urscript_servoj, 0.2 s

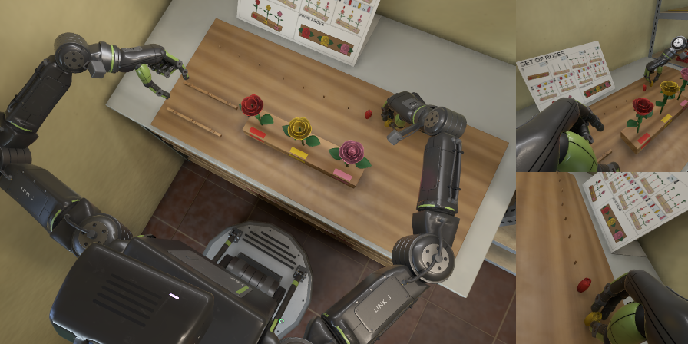R joints 76 27 -77 45 103 -58 -40, 656 -175 51, -6 5 -100, 64 77 0, 8, tips 15 33 124, 24 57 125, 6 55 125, -10 41 58, -21 40 53. L joints 75 88 -59 107 121 -62 9, 418 315 268, -11 -52 -85, -95 30 -7, 31, tips 15 -15 125, 15 -79 126, 6 -44 74, -10 -40 66, -22 -39 59. Torso joints 380. Base. Camera 231 -142 1017, 12 22 -97, 49 -86 -14
servoj([1.3275, 0.4625, -1.3450, 0.7817, 1.7966, -1.0083, -0.7014]) # right
rq_move(234) # right
set_thumb([0.015, 0.033, 0.124]) # right
set_index([0.024, 0.057, 0.125]) # right
set_middle([0.006, 0.055, 0.125]) # right
set_ring([-0.010, 0.041, 0.058]) # right
set_little([-0.021, 0.040, 0.053]) # right
servoj([1.3067, 1.5384, -1.0283, 1.8750, 2.1137, -1.0816, 0.1563]) # left
rq_move(173) # left
set_thumb([0.015, -0.015, 0.125]) # left
set_index([0.015, -0.079, 0.126]) # left
set_middle([0.006, -0.044, 0.074]) # left
set_ring([-0.010, -0.040, 0.066]) # left
set_little([-0.022, -0.039, 0.059]) # left
set_torso([0.380])
set_base([0.000, 0.000, 0.0000])

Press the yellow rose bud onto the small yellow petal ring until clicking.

servoj([1.3635, 0.5043, -1.3540, 0.8934, 1.7644, -1.0215, -0.5939]) # right
rq_move(255) # right
set_thumb([0.016, 0.042, 0.122]) # right
set_index([0.023, 0.051, 0.123]) # right
set_middle([0.006, 0.050, 0.123]) # right
set_ring([-0.010, 0.041, 0.057]) # right
set_little([-0.021, 0.041, 0.052]) # right
servoj([1.3067, 1.5398, -1.0282, 1.8760, 2.1146, -1.0812, 0.1558]) # left
set_base([0.000, 0.000, 0.0003])
